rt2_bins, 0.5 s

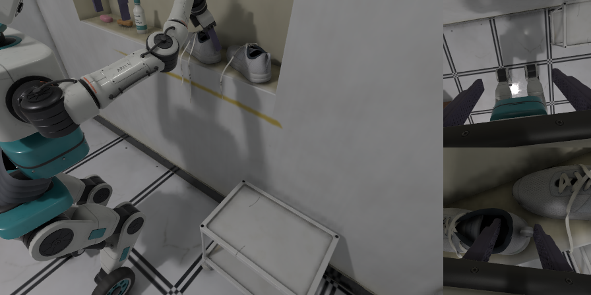R 739 -140 990, 52 0 -85, -40 -89 -24, 62. L 371 -36 1159, 0 0 -100, 0 -100 0, 128. Camera -82 -806 1369, 59 44 -68, 61 -79 2

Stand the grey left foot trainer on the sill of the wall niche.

0 107 128 161 128 128 128 132 128 128 128 128 128 128 0
